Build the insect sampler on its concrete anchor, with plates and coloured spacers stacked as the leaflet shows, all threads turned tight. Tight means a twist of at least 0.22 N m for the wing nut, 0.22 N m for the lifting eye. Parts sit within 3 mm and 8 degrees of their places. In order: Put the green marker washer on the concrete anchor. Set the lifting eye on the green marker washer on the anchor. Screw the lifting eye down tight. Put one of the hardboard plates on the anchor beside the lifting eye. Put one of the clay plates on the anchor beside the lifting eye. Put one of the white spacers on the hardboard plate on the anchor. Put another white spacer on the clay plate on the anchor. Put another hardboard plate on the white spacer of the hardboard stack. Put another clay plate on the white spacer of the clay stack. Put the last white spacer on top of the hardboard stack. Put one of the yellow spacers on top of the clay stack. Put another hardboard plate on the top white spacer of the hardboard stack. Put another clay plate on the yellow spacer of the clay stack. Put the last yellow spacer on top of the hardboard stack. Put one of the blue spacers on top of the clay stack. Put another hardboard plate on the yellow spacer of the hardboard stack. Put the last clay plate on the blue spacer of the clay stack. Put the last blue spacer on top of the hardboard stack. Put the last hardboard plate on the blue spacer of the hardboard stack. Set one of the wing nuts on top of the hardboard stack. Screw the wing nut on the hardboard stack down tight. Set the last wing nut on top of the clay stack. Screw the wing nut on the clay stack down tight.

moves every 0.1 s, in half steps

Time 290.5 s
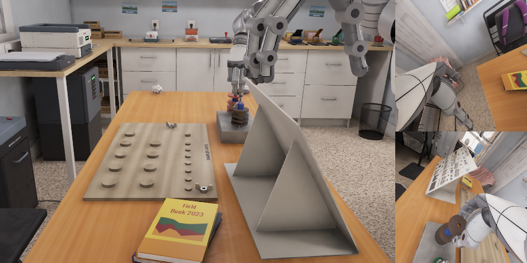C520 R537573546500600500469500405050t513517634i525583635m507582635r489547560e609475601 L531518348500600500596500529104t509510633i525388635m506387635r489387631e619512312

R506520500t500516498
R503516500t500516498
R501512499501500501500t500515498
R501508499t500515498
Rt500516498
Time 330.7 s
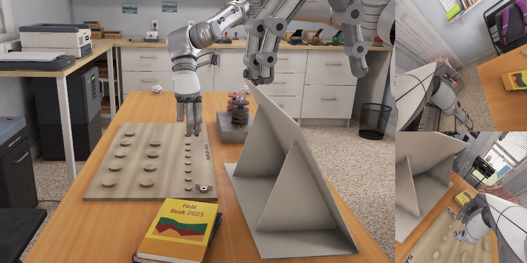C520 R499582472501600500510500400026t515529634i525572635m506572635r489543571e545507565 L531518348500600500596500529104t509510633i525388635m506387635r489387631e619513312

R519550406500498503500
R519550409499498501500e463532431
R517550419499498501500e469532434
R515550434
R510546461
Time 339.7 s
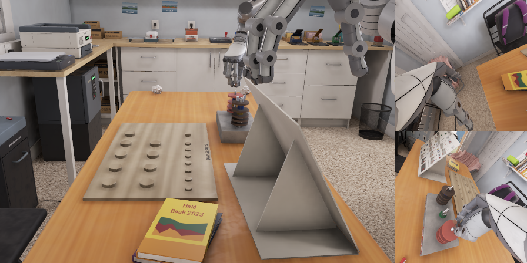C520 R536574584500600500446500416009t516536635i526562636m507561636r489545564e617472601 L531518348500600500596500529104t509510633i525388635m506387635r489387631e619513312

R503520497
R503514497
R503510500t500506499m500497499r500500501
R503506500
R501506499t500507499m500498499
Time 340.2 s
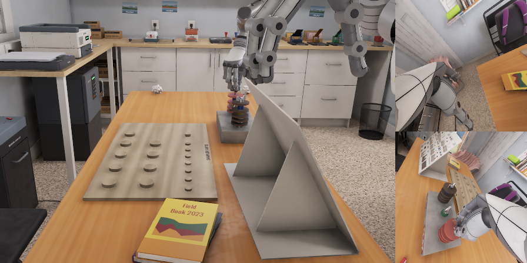C520 R536578584500600500446500416009t516536635i526562635m507561635r489545565e614473601 L531518348500600500596500529104t509510633i525388635m506387635r489387631e619513312

hold
Rt500508498i499495499
hold
hold
R504500499t500507498
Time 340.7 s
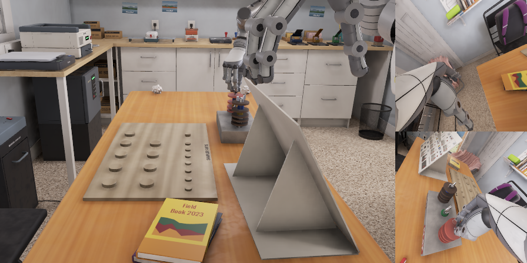C520 R536579584500600500446500416009t516536635i526562636m507561635r489545565e614473601 L531518348500600500596500529104t509510633i525388635m506387635r489387631e619513312

R503502500
R501504499
R501504499
R501504499t500507498
R501502499t500507498
R503502500t500507498
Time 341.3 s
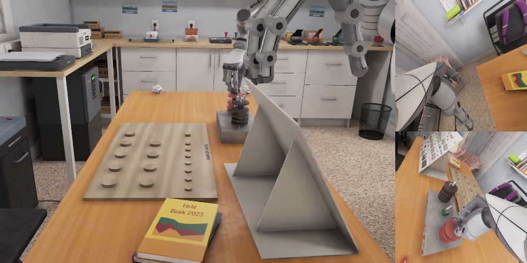C520 R536580583500600500446500416009t516536635i526562636m507561635r489545565e613474601 L531518348500600500596500529104t509510633i525388635m506387635r489387631e619513312

Rt500508498m500498499r500500499
Rt500509498i499494498m500497499
Rt500509498r500501498
R503502500500502500500t500509497
R503500500500516500500t500509497
R503500500500532500500t500509497r500500499
R503500500500538500500t500509498
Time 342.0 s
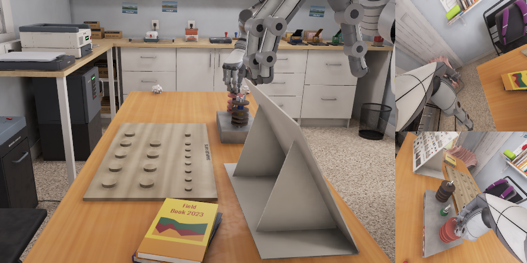C520 R536580584500600500437500423008t516536635i526561636m507561635r489546562e615472601 L531518348500600500596500529104t509510633i525388635m506387635r489387631e619513312

R503500500500540500500t500508498
R503500500501542501500t500508498
R503500500501538501500t500506498i499496498m500498499
R501498499500524500500t500502500i500499500m500499500
R501498499499510501500t500499500i500501500m500501500
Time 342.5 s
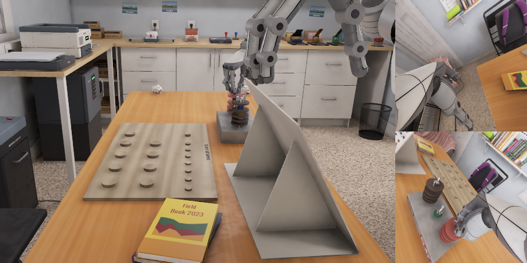C520 R536580583501600500416501446009t516536635i526561635m507561635r489546562e616467599 L531518348500600500596500529104t509510633i525388635m506387635r489387631e619513312

hold
R503500500i500501500m500501500
Rt500499500i500501500m500501500
Rt500497500i500503500m500503500
Rt499494500i500509500m500508500r500499503
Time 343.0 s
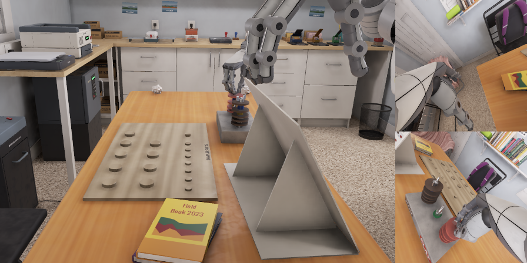C520 R536580583500600500415500447015t516533635i527565636m507564635r489546562e616467599 L531518348500600500596500529104t509510633i525388635m506387635r489387631e619513312

Ri499508500r500499505
Rt500498500i499505500r500499506
Rr500499506
hold
Rr500499503
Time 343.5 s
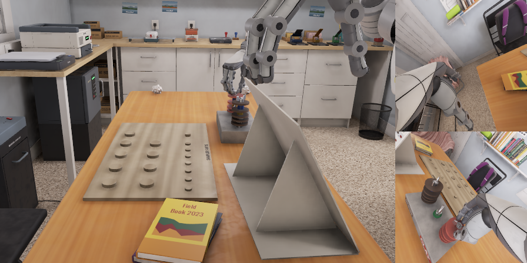C520 R536580583500600500415500447025t515530635i526571636m507571636r489543571e616467599 L531518348500600500596500529104t509510633i525388635m506387635r489387631e619513312

Ri500499500
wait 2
R505494485500492500500t500499500i500502500m500502500
R505490470500486500500t499495500i500506500m500506500
R503488465500482500500t499493500i500508500m500508500
R497490467500482500500
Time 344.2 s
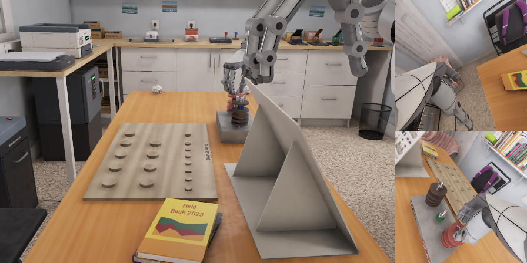C520 R537579579500600500420500440034t514526635i526576636m507576636r489543571e617467599 L531518348500600500596500529104t509510633i525388635m506387635r489387631e619513312

R490494471500482500500t500497499
R484498474500482500500
R481498482500482500500
R479498489500482500500
R479498498500484500500t501505500
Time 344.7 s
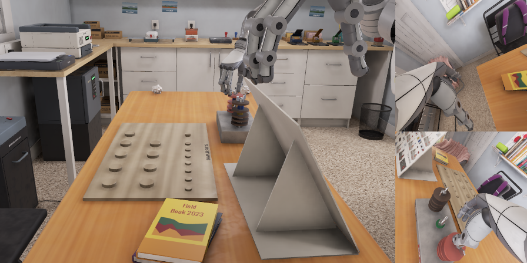C520 R533579573501600500431500428043t513519634i526579636m507579636r489543571e613470600 L531518348500600500596500529104t509510633i525388635m506387635r489387631e619513312

R477498505500482503500
R480498513499482501500t501504500
R485498519500482500500
R495500524500482500500
R500500524501482501500
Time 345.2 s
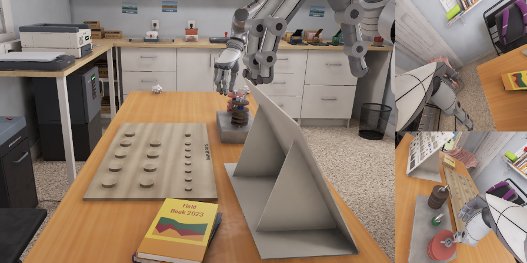C520 R528579576500600500443500418035t515527634i526579636m507579636r489543571e608474601 L531518348500600500596500529104t509510633i525388635m506387635r489387631e619513312

R509500524500482500500t499497500
R516498523500482500500t499495500
R523498519500482500500t499494500
R529500514500482500500t499492501
R532500506500482500500t499492501
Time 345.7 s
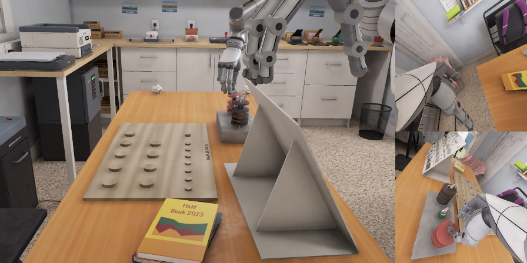C520 R532579581500600500457500410037t514525634i526579636m507579636r489543571e608475601 L531518348500600500596500529104t509510633i525388635m506387635r489387631e619513312

R534498499500482500500
R532498490500482500500t499496500
R529498484500482500500
R524498478501482499500
R519498477500484497500t500502500
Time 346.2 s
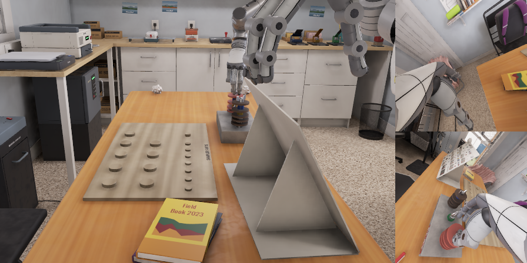C520 R539579579499600500472500404045t513518634i526579636m507579636r489543571e610474601 L531518348500600500596500529104t509510633i525388635m506387635r489387631e619513312

R512498475499484499500t501504500
R505498473500482500500t501505500
R497498473500482500500t501506500
R490498477500482500500t501507500
R484498482500482500500t501508500
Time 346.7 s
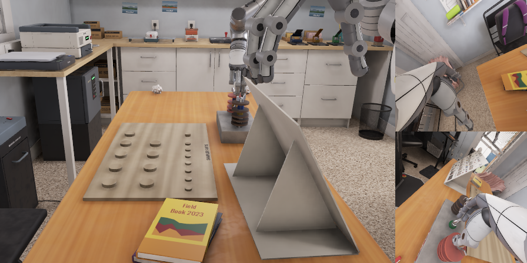C520 R540579573500600500488500401044t513518635i526579636m507579636r489543571e607475601 L531518348500600500596500529104t509510633i525388635m506387635r489387631e619513312

R479498489500482500500t501508499
R478498496500482500500t501506499
R477498505499482501500
R481498512499482501500
R485498519501482501500t500498500
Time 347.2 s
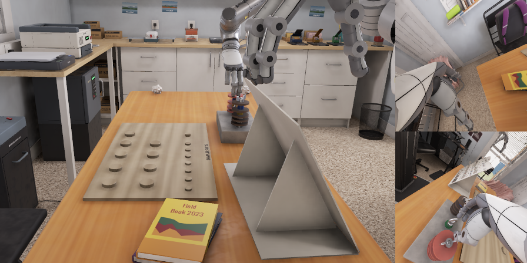C520 R535579573500600499504499400033t515529633i526579636m507579636r489543571e600478600 L531518348500600500596500529104t509510633i525388635m506387635r489387631e619513312

R491498522501482501500t499496501
R499498525500482500500t499494501
R507500526500484500500t499492501
R513500526501484499500t499491501
R520500525503482500500t498491501
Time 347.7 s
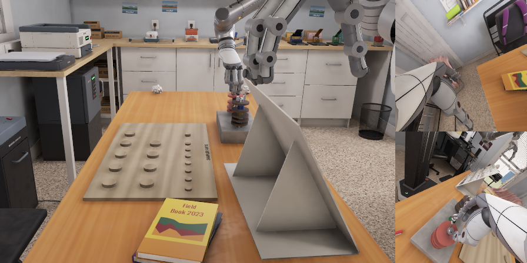C520 R534579579500600499519499402036t515526634i526579636m507579636r489543571e597480600 L531518348500600500596500529104t509510633i525388635m506387635r489387631e619513312

R527500521500482500500t499492501
R532500511500482500500t499495500
R532498503500482500500t500498500
R531498496500482500500
R530498491500484500500t501503500
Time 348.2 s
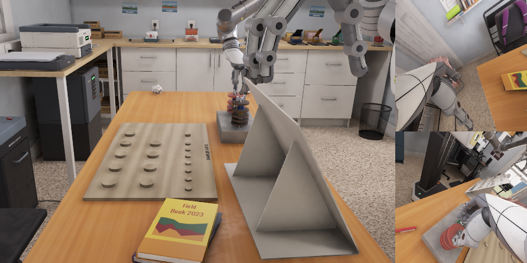C520 R541579581500600499536500407045t513517634i526579636m507579636r489543571e599479600 L531518348500600500596500529104t509510633i525388635m506387635r489387631e619513312

R525498485501484499500t501504500
R519496482501484499500t501506500
R512496486500490500500t501507499
R506498492500496500500t501507499
Rt501507499
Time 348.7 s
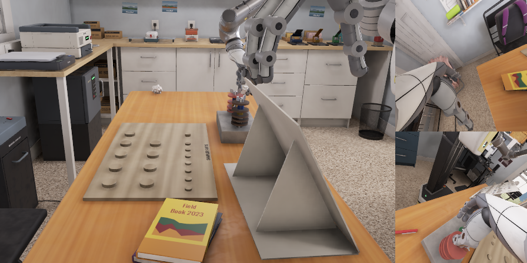C520 R545579579500600500545500411042t514520634i526579636m507579636r489543571e600478600 L531518348500600500596500529104t509510633i525388635m506387635r489387631e619513312

Rt501506499
Rt501506499
Rt501506499
hold
hold
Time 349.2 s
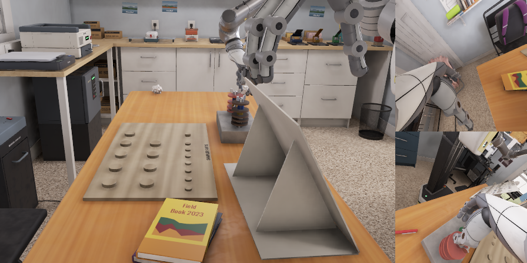C520 R545579579500600500545500411039t514523634i526579636m507579636r489543571e600478600 L531518348500600500596500529104t509510633i525388635m506387635r489387631e619513312

hold
hold
R503496489500492500500t501504500
R502496479500486500500
R497498476500482500500t501503500
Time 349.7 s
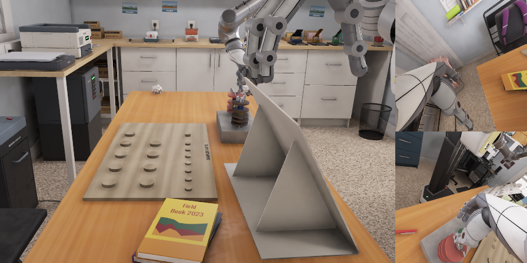C520 R545579577500600500550500413038t514524634i526579636m507579636r489543571e599479600 L531518348500600500596500529104t509510633i525388635m506387635r489387631e619513312

R491498478500482500500
R485498484500482500500t500501500
R481498488499482501500
R478498496500482503500t500499501
R479498503501482501500t499497501
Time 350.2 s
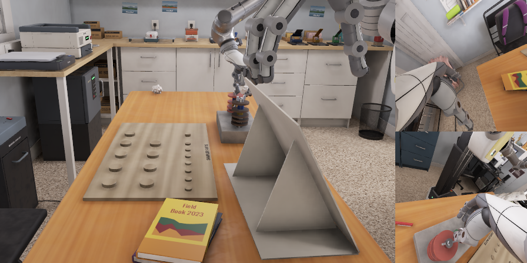C520 R541579574500600499562500422034t515528634i526579636m507579636r489543571e594481599 L531518348500600500596500529104t509510633i525388635m506387635r489387631e619513312

R480498511500482500500t499495501
R482500516500482500500
R489500524500480500500t499493501
R496500528500480500500t499492501
R504500531501482501500t499492500
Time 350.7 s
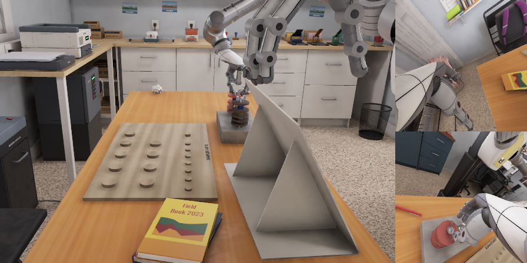C520 R538579577500600499574499432036t515526634i526579636m507579636r489543571e589484598 L531518348500600500596500529104t509510633i525388635m506387635r489387631e619513312

R512500530503484500500t499493500
R519498526501482499500
R522496521500482500500
R526498517500482500500t500500499
R529498508500484500500t500503499
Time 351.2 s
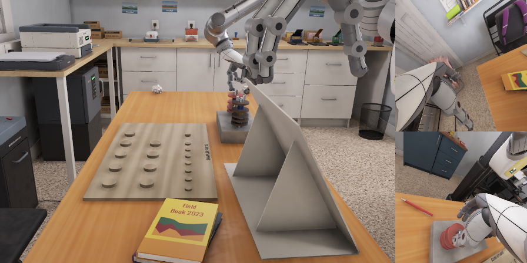C520 R541579585500600499584500447046t513516634i526579636m507579636r489543571e590483599 L531518348500600500596500529104t509510633i525388635m506387635r489387631e619513312

R530498500500484500500t501505499
R528498495501482501500t501506500
R525498488501482501500t501507500
R519496482501482499500t501508500
R512496478501482499500
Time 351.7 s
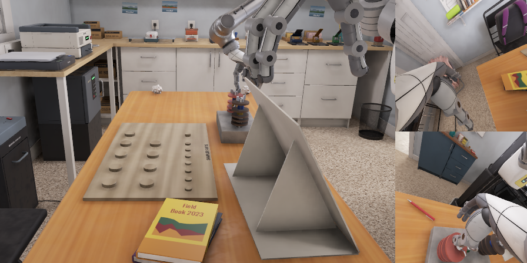C520 R547579584500600500592500461043t513519634i526579636m507579636r489543571e594482599 L531518348500600500596500529104t509510633i525388635m506387635r489387631e619513312

R505498476500482500500t501507499
R497498476500482500500t501506499
R491498478500482500500
R485498481500482500500
R481498485500482500500t500498501
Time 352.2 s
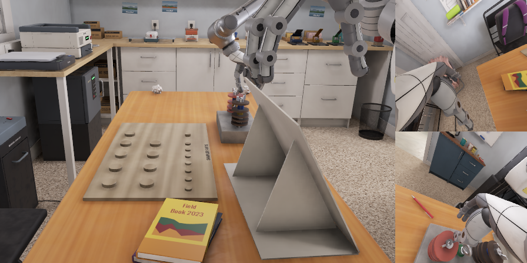C520 R546579579500600500597500476034t515529633i526579636m507579636r489543571e591483599 L531518348500600500596500529104t509510633i525388635m506387635r489387631e619513312

R478498493500482500500t499496501
R474500502500482500500t499494501
R476500509499482501500t499493501
R478498515500482500500t499492501
R483498523500482500500t498491501
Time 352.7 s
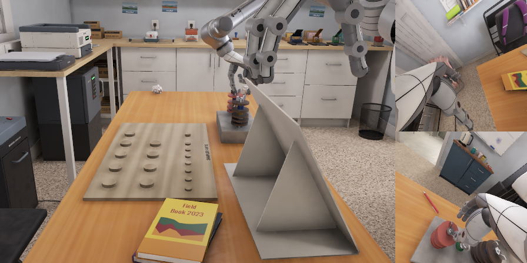C520 R541579580500600500600500492036t515527634i526579636m507579636r489543571e586486597 L531518348500600500596500529104t509510633i525388635m506387635r489387631e619513312

R489500529500482500500t499492501
R496500531501482501500
R503498530501482501500
R512498527500484500500
R519498523500484500500t500501500
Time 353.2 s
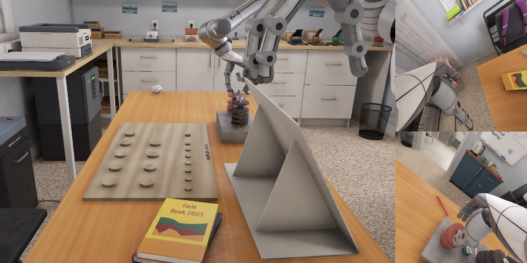C520 R540580587500600499600500508045t513517635i526579636m507579636r489543571e587486598 L531518348500600500596500529104t509510633i525388635m506387635r489387631e619513312

R522498518501482501500t501503499
R525498512501482501500t501505499
R525498504500484500500t501506499
R527496497500484500500t501508499
R523498490500482500500t501508499
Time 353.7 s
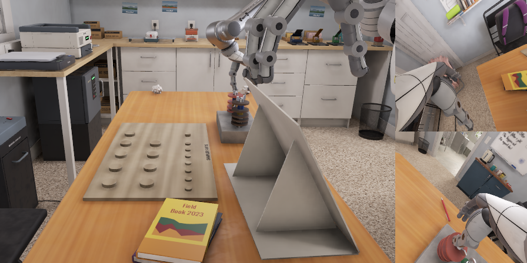C520 R545580590500600499597500523045t513518634i526579636m507579636r489543571e591483599 L531518348500600500596500529104t509510633i525388635m506387635r489387631e619513312

R520498484500482500500t502509499
R512498478500482500500
R508496476500484500500t501504500
R504498483500490500500
Rt500499501
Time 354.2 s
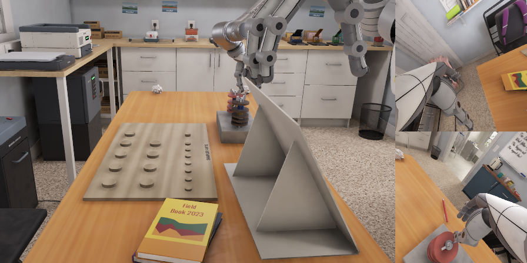C520 R548580586500600500593500536034t515528633i526579636m507579636r489543571e593482599 L531518348500600500596500529104t509510633i525388635m506387635r489387631e619513312

R502498496500498500500t499497501
Rt499495501
Rt499495501
Rt499494501
hold
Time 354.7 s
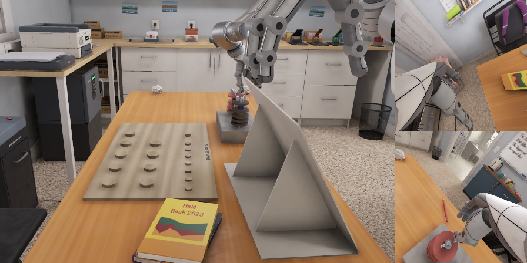C520 R548580586500600500593500537036t515527634i526579636m507579636r489543571e593482599 L531518348500600500596500529104t509510633i525388635m506387635r489387631e619513312

Rt499493500
hold
R501500501t499493500
R505498506t499496501i500498500m500499500
R505490506t500503501i500494500m500495500
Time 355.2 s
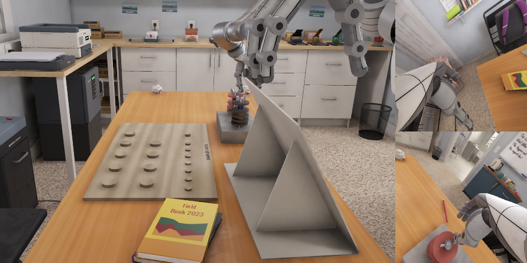C520 R548580586500600500593500537040t514523634i526578636m507579636r489543571e593482599 L531518348500600500596500529104t509510633i525388635m506387635r489387631e619513312

R504476504t501505500i500494500m500494500
R487474498500494500500t501507500i500495500m500494500
R463480493500484500500t501506499i500496499m500497499
R448490488500478500500t500501500i500499500m500499500
R447496487500478500500t500501500
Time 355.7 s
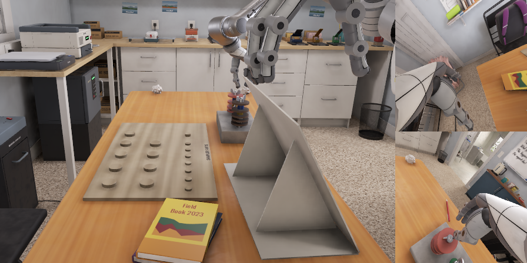C520 R542575586500600499589500546025t515530634i526571635m507572635r489543571e590483599 L531518348500600500596500529104t509510633i525388635m506387635r489387631e619513312

R462504491501484501500i500501500e465512489
R480512496501492501500
R493516498501496501500
R501520499t500501500i500499500m500499500
R501514499500506500500t501505500i500496500m500495500
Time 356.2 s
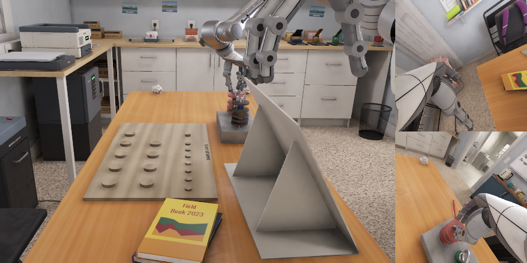C520 R536578585501600500585500553026t515530634i526572635m507572636r489543571e585486597 L531518348500600500596500529104t509510633i525388635m506387635r489387631e619513312

R503504500500516500500t500502500i500499500m500499500
R503498500500522500500t501512497i499495499m500494498r500500499
R504498499501524501500t500501500i500498500m500498500r500501500
R504498499500518500500t500505499i500497500m500497499r500500499
Rt501512496i499495498m500495498r500500497
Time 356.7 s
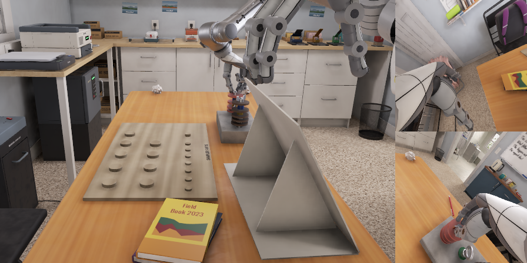C520 R536580585500600500593500538014t516536634i525567635m507567635r489544571e584486597 L531518348500600500596500529104t509510633i525388635m506387635r489387631e619513312

Rt500498500i500501500m500501500r500499500
Rt499497501i500501501m500501501r500500501
Rt499495502i501504502m500503502
Rt500498501i501501501
R501498499i500499500m500500501
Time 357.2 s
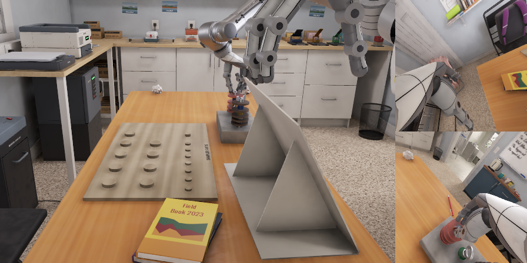C520 R536580585501600500593499537017t516534635i525567636m507567635r489543571e584486597 L531518348500600500596500529104t509510633i525388635m506387635r489387631e619513312

R501498499501512501500i500499500m500499500
R501498499501526501500
R503498500500536500500
R506498500500540500500
R506496500499540501500
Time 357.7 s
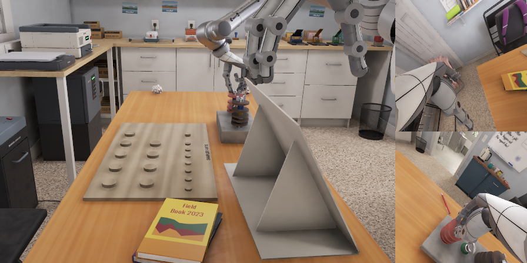C520 R536580585500600500598500519017t516534635i526566636m507566636r489543571e583487596 L531518348500600500596500529104t509510633i525388635m506387635r489387631e619513312

R503496500499538501500t500501500
R503498500500538500500t500502499m500500499
R504498499500538500500t501503499
R504498499500538500500
R504498499500540500500t501504499
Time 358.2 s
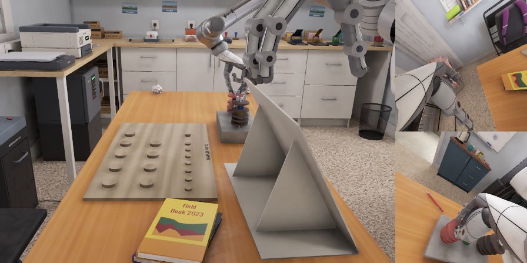C520 R537580585500600500598500481018t516533634i526566636m507568635r489543571e584486597 L531518348500600500596500529104t509510633i525388635m506387635r489387631e619513312

R504496499500540500500
R504496499499538501500
R504496499499538501500t501504499m499498499
R504496499500538500500
R504496499500538500500t501504499
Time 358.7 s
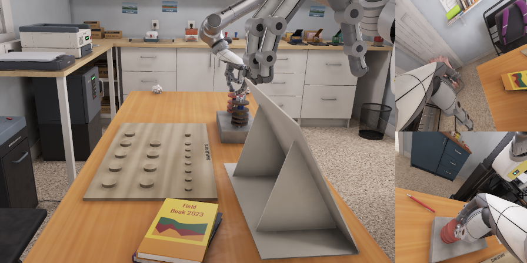C520 R537580585500600500585500448018t516533634i526566636m507568635r489543571e587485598 L531518348500600500596500529104t509510633i525388635m506387635r489387631e619513312

R504498499500540500500t501505499
R504496499499540501500m500497499
R506496497499538501500
R506496497500538500500
R504498499500540500500m500496499
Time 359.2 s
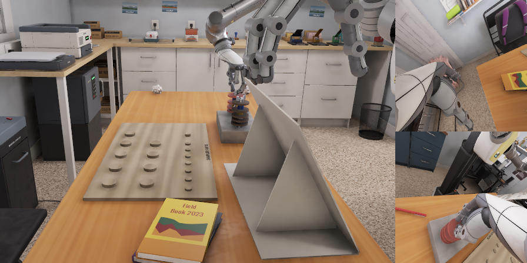C520 R538580584500600500562500422018t516533634i526566636m507568635r489543571e591483599 L531518348500600500596500529104t509510633i525388635m506387635r489387631e619513312

R504498499500540500500t501506499
R504496499499540501500m500495499
R503498497499538501500
R504498499500538500500t501507499
R504498496500540500500
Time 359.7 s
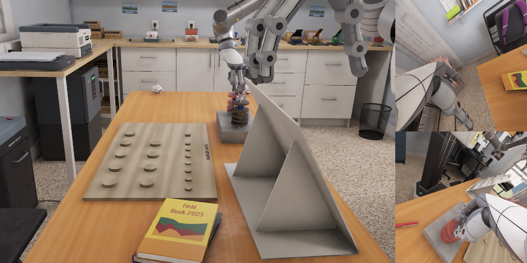C520 R538580584500600500535500406018t516533635i526566636m508568636r489543571e596481600 L531518348500600500596500529104t509510633i525388635m506387635r489387631e619513312

R504498496500540500500t501507498m499494498
R504498499501540501500t501508498
R504498499501540501500m498493498
R503498497499540501500t502509498
R503498497499540501500
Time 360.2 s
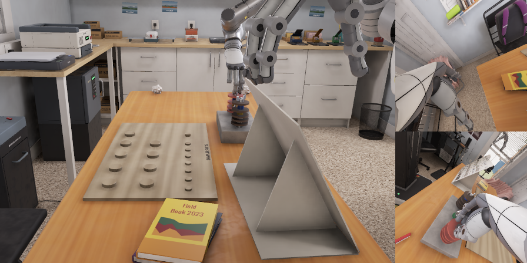C520 R538580583500600500497500400019t516533635i526566636m507569636r489543571e602477600 L531518348500600500596500529104t509510633i525388635m506387635r489387631e619513312

R503498497500540500500m499492497e527490502
R503498497500540500500
R503498497500530500500t502510497
Rt502511497m498491497
Rm498491496
